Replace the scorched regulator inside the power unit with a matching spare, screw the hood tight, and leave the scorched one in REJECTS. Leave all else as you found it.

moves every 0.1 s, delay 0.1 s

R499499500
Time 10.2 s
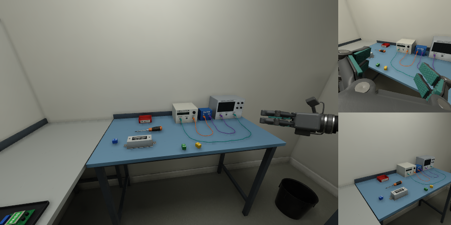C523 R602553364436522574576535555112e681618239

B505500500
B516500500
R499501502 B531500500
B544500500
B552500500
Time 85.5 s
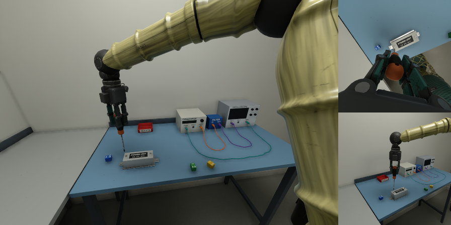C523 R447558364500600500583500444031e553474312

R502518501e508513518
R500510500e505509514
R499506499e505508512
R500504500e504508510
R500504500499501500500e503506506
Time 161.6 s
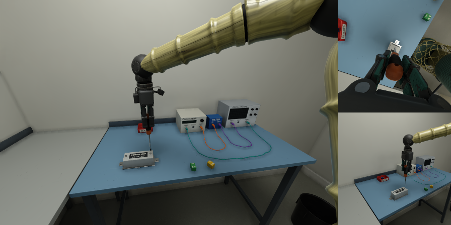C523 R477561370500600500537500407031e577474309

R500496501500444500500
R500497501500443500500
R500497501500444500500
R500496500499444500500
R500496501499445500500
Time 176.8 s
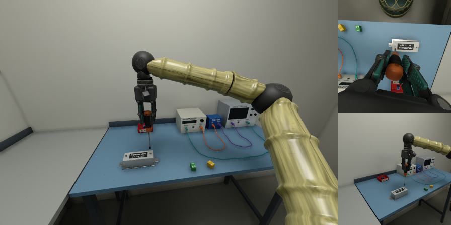C523 R477559371500600500400500509031e593530354

R500511499e503501499
R500507500
R500504500
R500503500
hold
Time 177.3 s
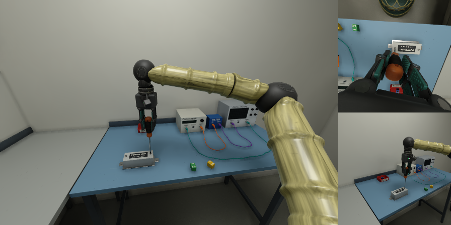C523 R478565370500600500400500508031e595529353

hold
R500503500500521500500
R499503500500543500500
R499503499500552500500
R498503499500552500500
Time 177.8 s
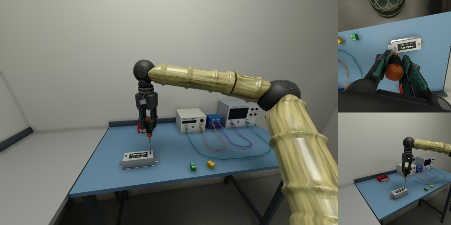C523 R478565370500600500408500538031e595526351

R498503500500553501500e500483490
R498503500500555501500
R498503500500556501500
R498503500501555501500
R498503500501554501500
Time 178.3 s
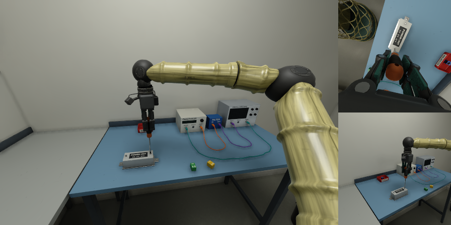C523 R477565370501600499484501599031e594514345

R499503500501556501500e498479486
R499503500501556500500
R499502501500555500500
R499502500500555500500
R499502500501555500500
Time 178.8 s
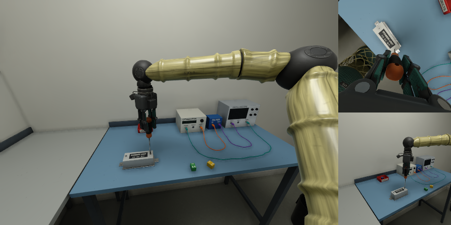C523 R477566370500600499577500564031e592502336

R499502500501555500500
R499502500500556500500
R499502500500555500500
R499502500500555500500
R499502500500556500500
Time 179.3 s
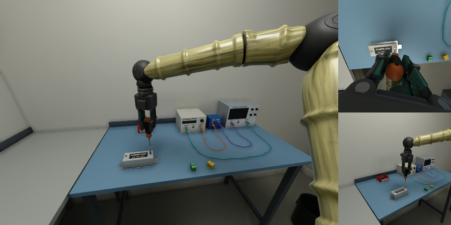C523 R477566370500600500595500467031e587488324

R499502500500554500500
R499502500500537500500
R500502500500517500500
hold
hold
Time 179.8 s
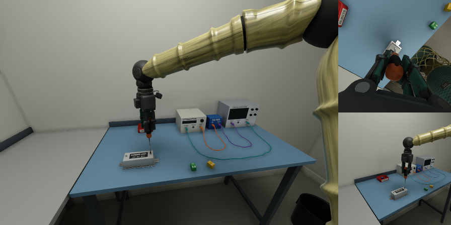C523 R477566370500600500548500412031e580478314

R499502500500497500500
R499501500500493499500e503505506
R499495500500494500500
R500489500500497500500e508507506
R500485499e509508507
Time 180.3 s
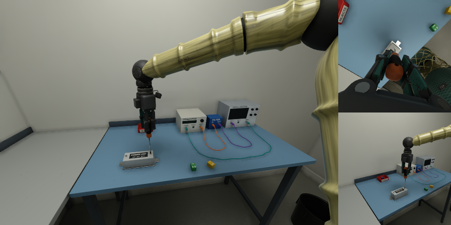C523 R477565370500600500553500415031e581479315

R499486500500496500500e508508508
R494491500500477500500e506512515
R488495498500457500500e504519523
R483496498500449500500e499522526
R479495497500448500500e493522526
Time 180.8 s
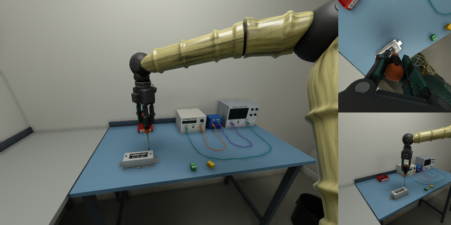C523 R474559369500600500579500438031e584486322

R475495495500448500500
R472496495500448500500
R473499495500450500500
R475500496500453500500
R476500496500452500500e481513516
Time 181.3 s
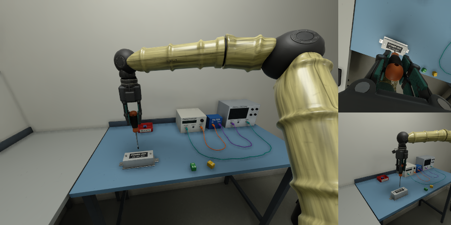C523 R461557367500600500595500531031e578497336

R476500496500449500500
R479500496500447500500
R485501497500448500500
R492500498500448500500
R496500499500448500500
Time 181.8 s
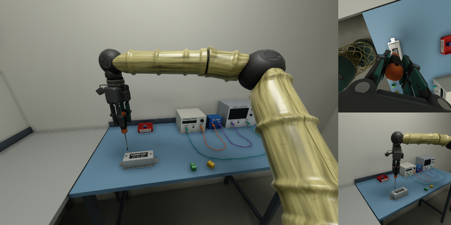C523 R450557365500600500529500596031e569506345

R499500500500463500500
R500500500499484500500
hold
hold
hold
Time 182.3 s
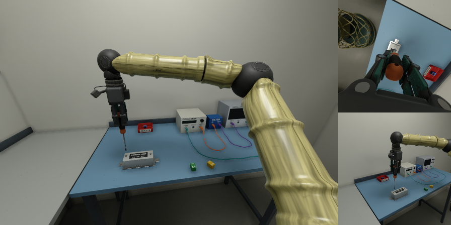C523 R449557365500600500475500597031e568513350

R499511499
R498520499
R498518500
R499510500
R500506499
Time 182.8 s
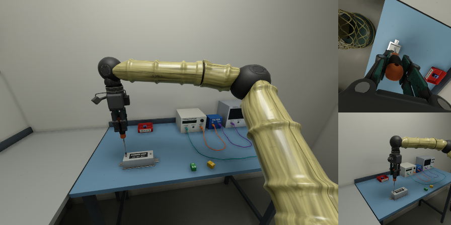C523 R448564365500600499475501597031e568515351

R500505499
hold
hold
R499503500500522500500
R499503500500545500500
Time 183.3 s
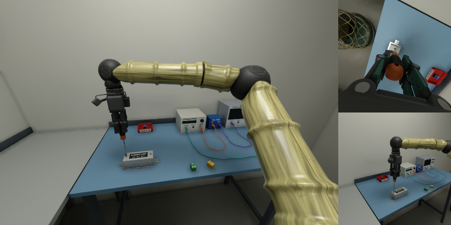C523 R448565364500600500480500598031e568515352

R498503499501552500500
R498503499501553499500e496479485
R498503500500554499500
R498503500500554500500
R498503500501553500500
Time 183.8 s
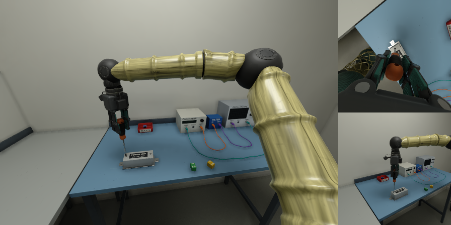C523 R448565364500600499571501571031e566504344

R498502500501554500500
R498502500500553500500
R498502501500554500500
R499502500501553500500
R499502500501553500500
